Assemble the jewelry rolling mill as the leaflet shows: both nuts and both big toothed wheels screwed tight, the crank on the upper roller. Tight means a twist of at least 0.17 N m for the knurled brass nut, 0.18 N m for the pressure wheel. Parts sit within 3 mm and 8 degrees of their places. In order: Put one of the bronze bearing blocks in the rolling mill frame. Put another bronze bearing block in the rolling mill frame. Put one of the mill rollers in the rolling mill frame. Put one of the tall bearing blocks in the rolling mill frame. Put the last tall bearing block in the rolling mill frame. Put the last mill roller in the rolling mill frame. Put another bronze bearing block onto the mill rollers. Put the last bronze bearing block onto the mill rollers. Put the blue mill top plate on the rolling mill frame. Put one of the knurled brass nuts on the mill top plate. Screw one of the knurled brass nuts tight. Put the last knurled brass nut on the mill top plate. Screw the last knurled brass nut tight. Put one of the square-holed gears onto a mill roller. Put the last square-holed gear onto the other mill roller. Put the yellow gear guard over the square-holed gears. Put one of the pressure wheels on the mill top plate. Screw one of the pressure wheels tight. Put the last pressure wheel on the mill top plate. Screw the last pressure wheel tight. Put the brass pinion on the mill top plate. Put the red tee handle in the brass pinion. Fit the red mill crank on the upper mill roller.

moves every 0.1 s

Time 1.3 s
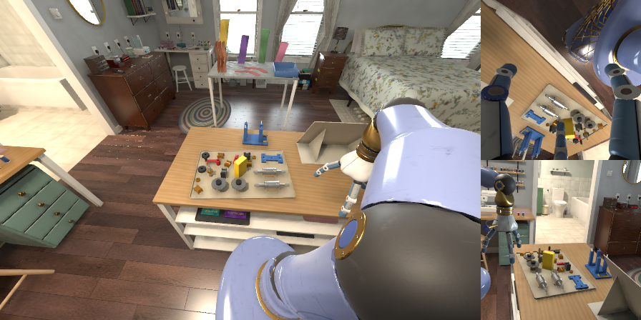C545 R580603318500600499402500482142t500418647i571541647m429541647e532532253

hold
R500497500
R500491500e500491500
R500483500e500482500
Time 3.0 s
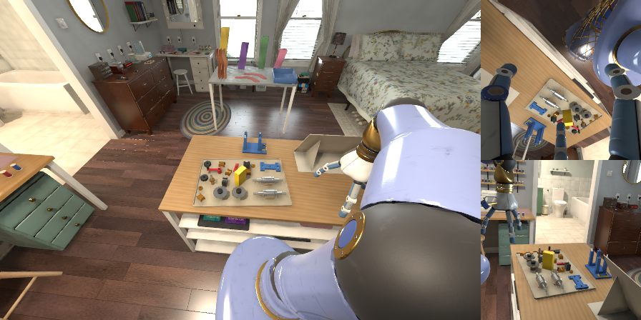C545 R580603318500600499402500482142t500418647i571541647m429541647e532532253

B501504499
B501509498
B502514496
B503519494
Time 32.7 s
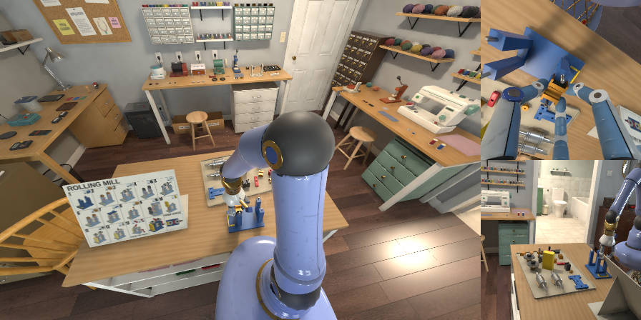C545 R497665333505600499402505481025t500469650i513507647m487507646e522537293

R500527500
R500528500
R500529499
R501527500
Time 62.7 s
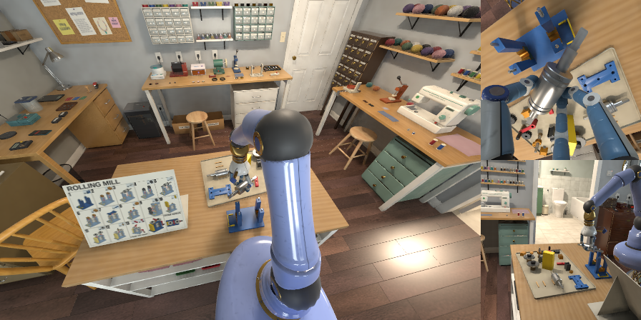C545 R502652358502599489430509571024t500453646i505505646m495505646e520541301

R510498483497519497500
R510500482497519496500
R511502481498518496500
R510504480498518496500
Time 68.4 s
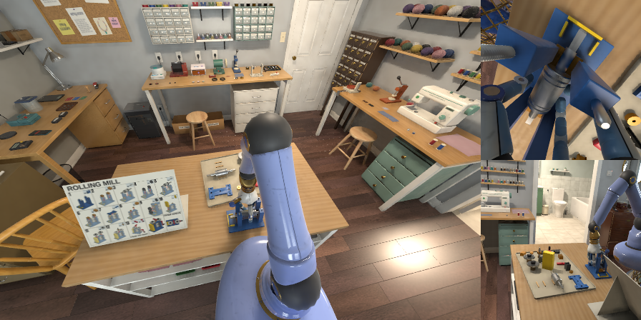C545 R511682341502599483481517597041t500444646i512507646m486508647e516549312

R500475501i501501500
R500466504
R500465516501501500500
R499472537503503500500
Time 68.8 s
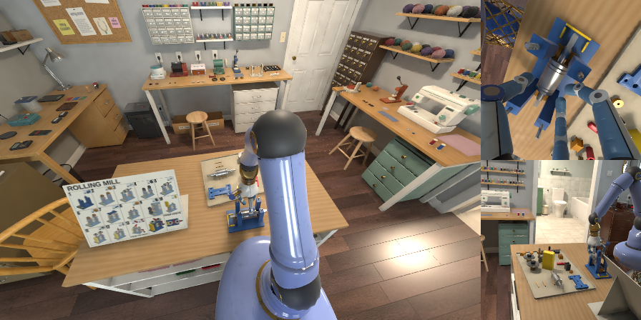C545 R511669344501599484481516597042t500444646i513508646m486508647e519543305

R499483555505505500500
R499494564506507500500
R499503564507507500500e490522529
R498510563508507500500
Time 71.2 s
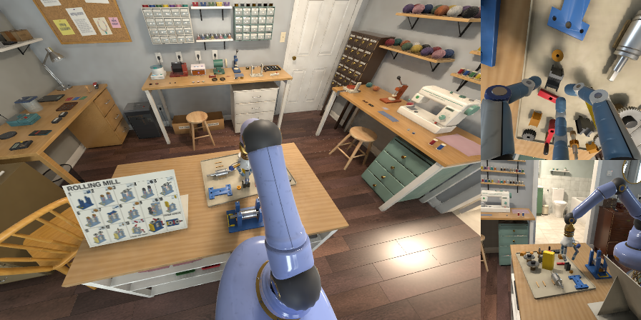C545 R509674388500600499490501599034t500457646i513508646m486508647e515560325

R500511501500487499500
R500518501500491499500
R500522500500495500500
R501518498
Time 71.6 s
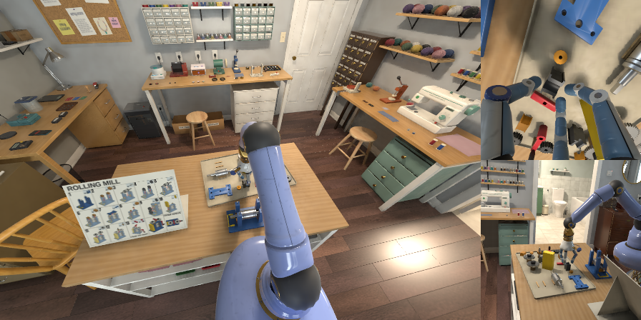C545 R509681388501600499476501597034t500457646i513508646m486508647e515564328

R501511496
R500505497
hold
Rm501499500
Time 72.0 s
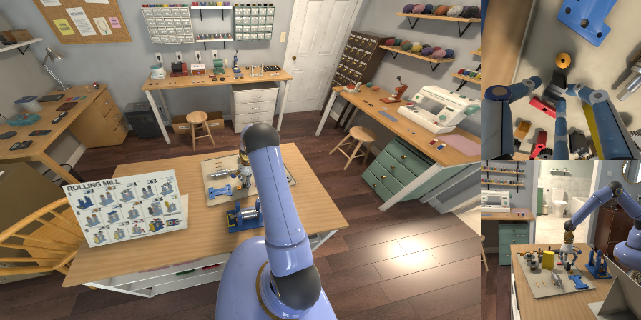C545 R509684387501600499476501597034t500457646i513508646m486508647e515565329

Ri501499500
Rt500508501i501498501
Rt500504502
Rt500504502
Rt500504502i499499500
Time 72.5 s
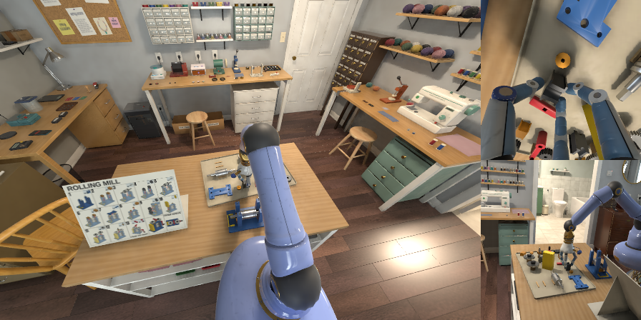C545 R509684388500600499476501597030t500462648i514507647m487508647e515565329

Rt500506501i499499499
Rt500507501i498500499
Rt500509500i499501499
Rt500509499i499502499
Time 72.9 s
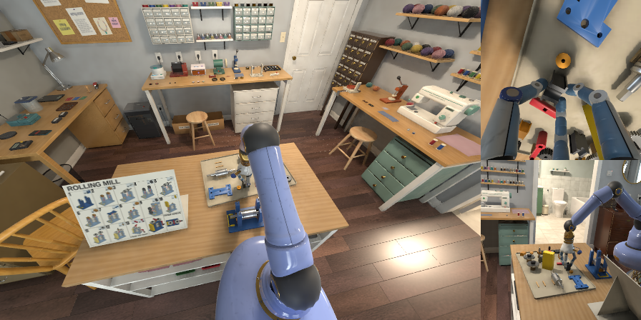C545 R509684387501600499476501597026t500468650i513508647m487508647e515565329

Rt500511498i500501499
Ri501499499m500499499
Ri501497499m500497499
Ri502494499m500495498
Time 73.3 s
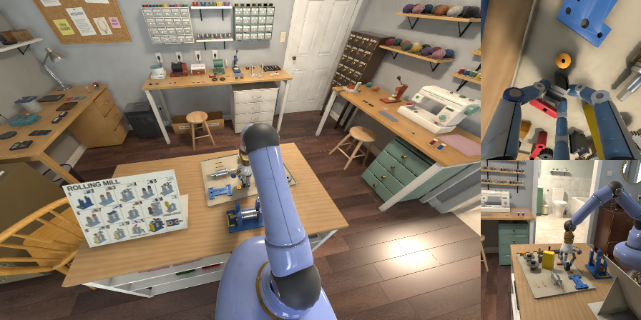C545 R509684387501600499476501597026t500471649i513511646m487510647e515565329

Ri500492499m500492498
R500498500
R500488500
R500476500
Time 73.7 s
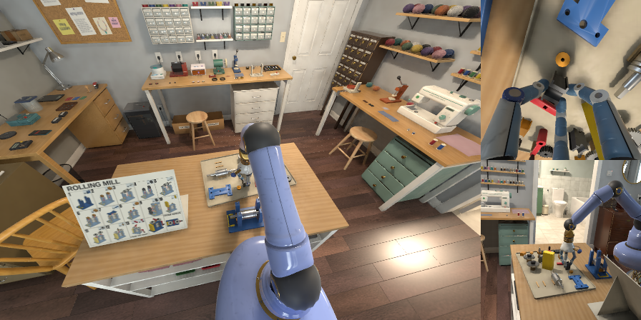C545 R509683387501600499476501597025t500470650i513508646m486508646e515564328

R500470500
R501471500
R501482500
hold
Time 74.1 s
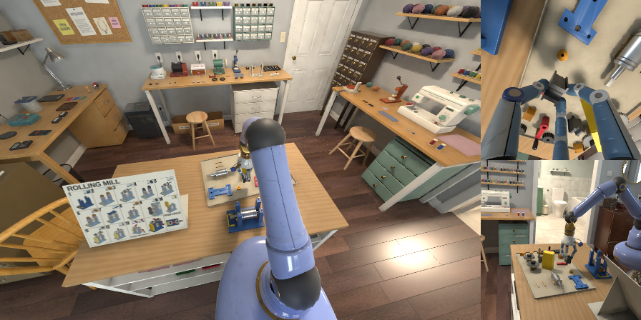C545 R509672388500600499476501597025t500470650i513508646m486508646e516559324

R500499500
hold
hold
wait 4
R502489494500497500500
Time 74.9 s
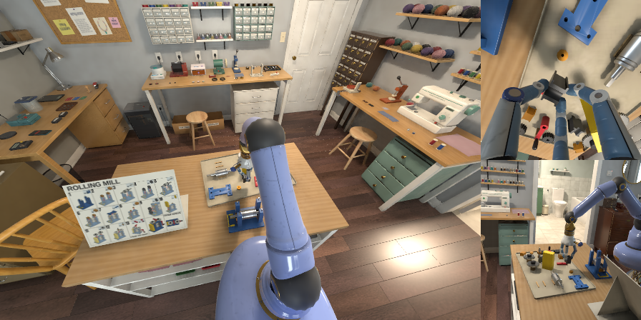C545 R510672387501600499475501597025t500470650i513508646m486508646e516559324

R503478488500493500500
R505470478501484500500
R507467469501475499500
R508468465502470498500
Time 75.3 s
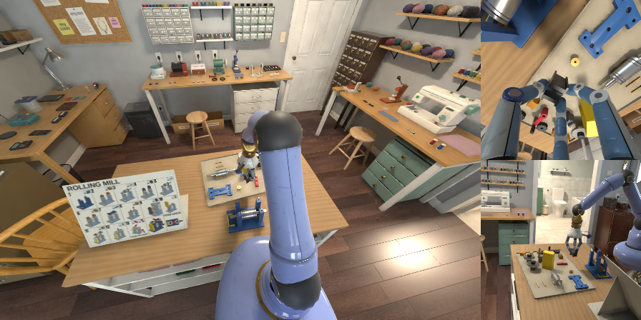C545 R512659377501600502450499586025t500470650i513508646m486508646e520549314

R508471465502468498500
R508475466501467498500
R508479467501467498500
R508481466501467497500
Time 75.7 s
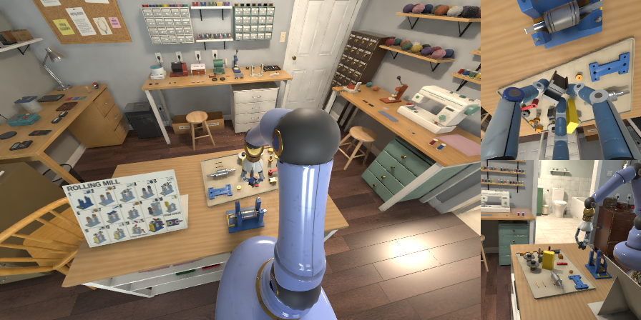C545 R516649362502600506415498552025t500470650i513508646m486508646e527538297

R508482464501467497500
R508485462500468497500
R509490461500467496500
R510502459501468496500
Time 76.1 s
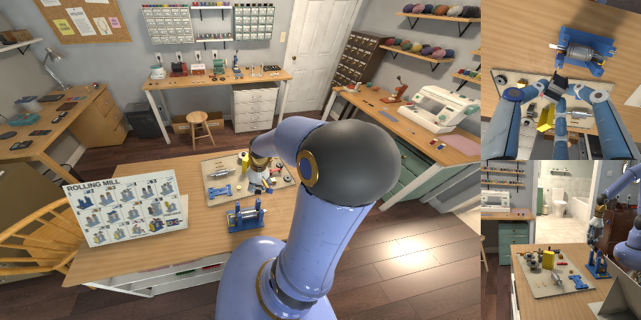C545 R519644348503600509401501512025t500470650i513508646m486508646e531532279

R509514460501472496500
R506521473500481497500
R503522488499490499500
R501514496499496499500
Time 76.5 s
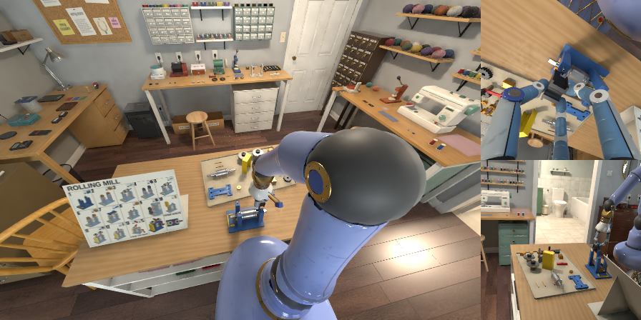C545 R522653336503599510402505481025t500470650i513508646m486508646e532532274

R501504498
hold
hold
R500499501
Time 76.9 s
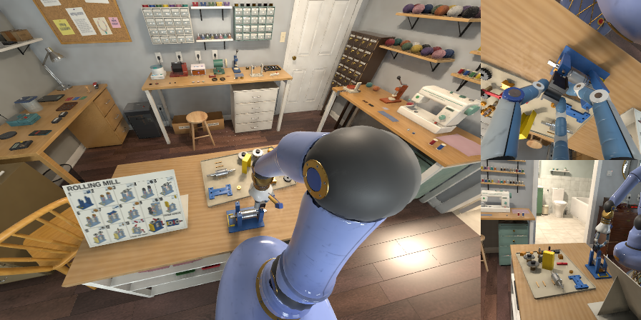C545 R522654336504599510402506480025t500470650i513508646m486508646e532532275

hold
hold
R500501501501500500500
R499503502
R499505501
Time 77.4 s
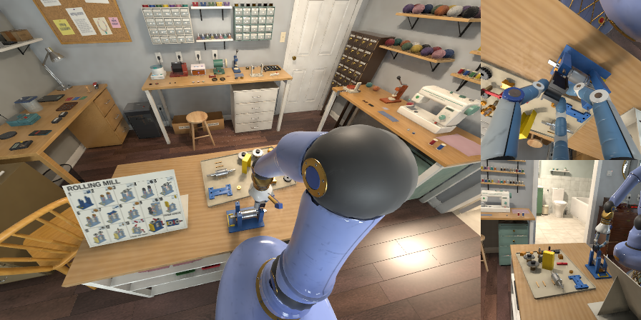C545 R522654337503599511402506481025t500470650i513508646m486508646e532532276

R500505500
R501503499
R501501498
R500501499498500500500
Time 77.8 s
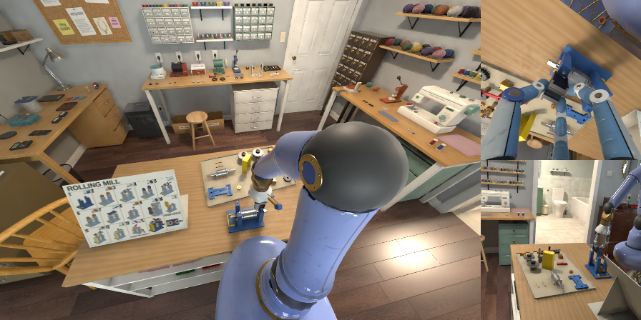C545 R522656337503599511402506481025t500470650i513508646m486508646e531532278

R499502502495500499500
R499503505492500498500
R499503505491500498500
hold
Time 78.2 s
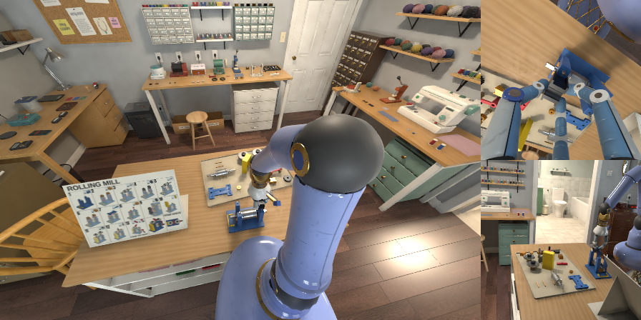C545 R522658338506600501402506480025t500470650i513508646m486508646e530534285

hold
R500499500500500500500
hold
hold
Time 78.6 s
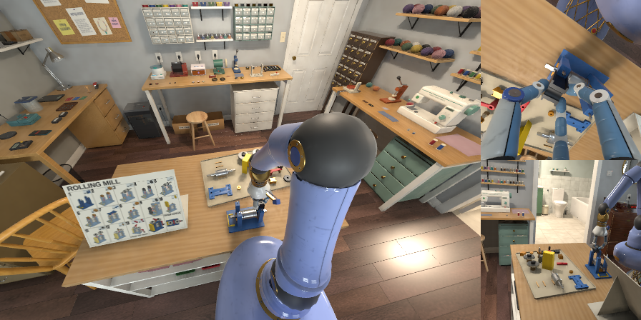C545 R522658338506600499402506480025t500470650i513508646m486508646e530534286

R500510500
R500521500
R500528501
R500528500
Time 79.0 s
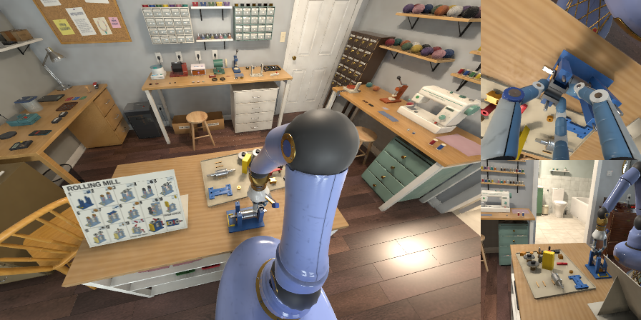C545 R522666338506600499402506480025t500470650i514508647m487508646e529536293

R500522500
R500514500
R500506500
hold
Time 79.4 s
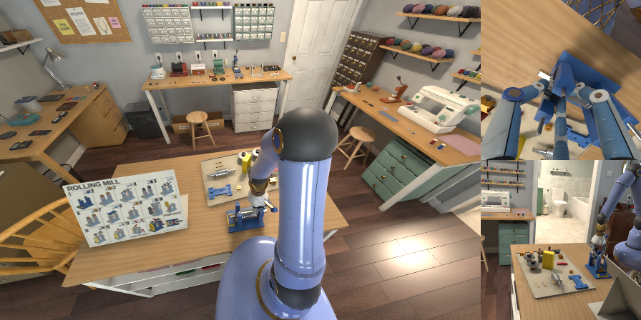C545 R522673338506600499402506480025t500470650i514508646m487508646e527539300

hold
Rt500493499i500499500m500500501
Rt500494499i499499500
Rm501499501
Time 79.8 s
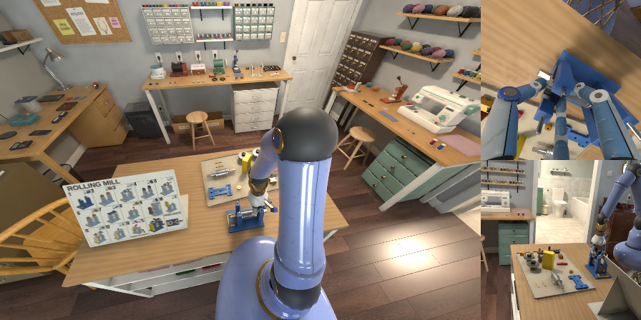C545 R522673338506600499402506480029t500465649i514508647m487508647e527539299

Rt500492500i498498500
Rt500490500i498497500m500498500
Rt500490500m500497499
Rt500492500i498496499
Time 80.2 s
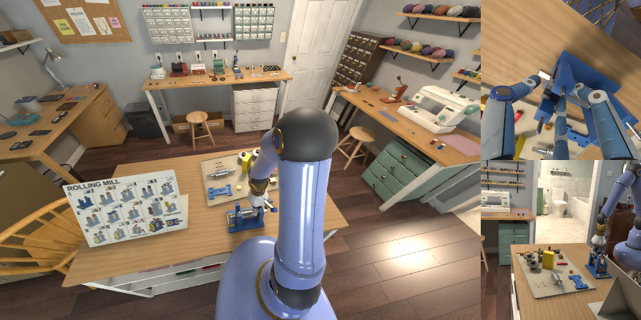C545 R522673338506600499402506480035t500454649i513508648m487508647e527539299

Ri499497498m499498499
Ri502498499m498498499
Ri503499499m498499499
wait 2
R500499501
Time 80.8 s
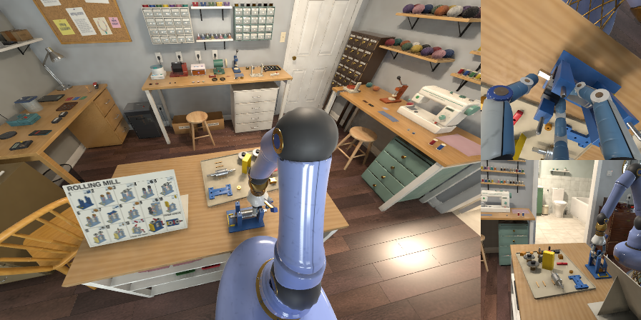C545 R522673338506600499402506480039t500451649i515508647m485508646e527539299

R498498501
R498496501i498499500m502500501
R499492500i496500500m503500501
R499483500i497500500m502500500
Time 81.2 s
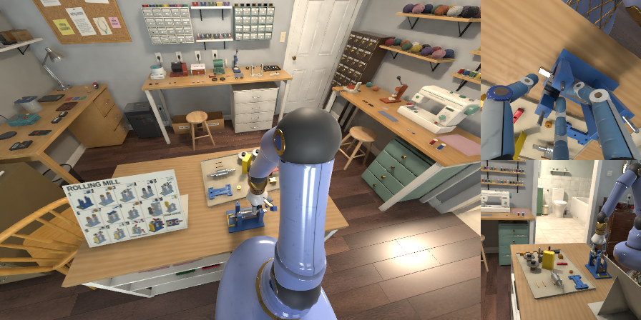C545 R521670338506600499402506480037t500451649i513508647m487508647e527538298

R499473500t500502499i499500500m501500500
R500466499t500504498
R501464499
R500468500t500503499
